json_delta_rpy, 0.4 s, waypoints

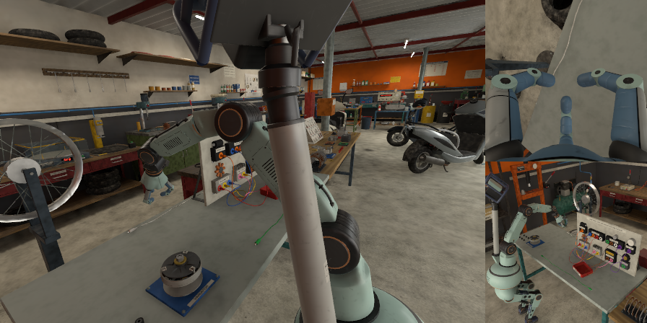R 652 93 955, 49 -16 -86, -87 -1 -49, 36, tips 0 -26 133, 23 13 133, -23 13 132. Base. Camera -187 489 1333, 63 -72 -28, -76 -65 -5

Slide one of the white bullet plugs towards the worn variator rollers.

{"arm": {"position": {"x": 61.5, "y": 91.5, "z": -104.1}, "rotation": {"roll": 9.7, "pitch": 10.7, "yaw": 5.5}, "thumb": {"thumb_x": 0.0, "thumb_y": 0.1, "thumb_z": 0.0}, "index": {"index_x": 0.7, "index_y": 0.2, "index_z": -0.5}, "middle": {"middle_x": -0.1, "middle_y": 0.2, "middle_z": 0.0}}, "base": {"forward": 0.1, "left": -0.2, "turn_left": 0.0}}
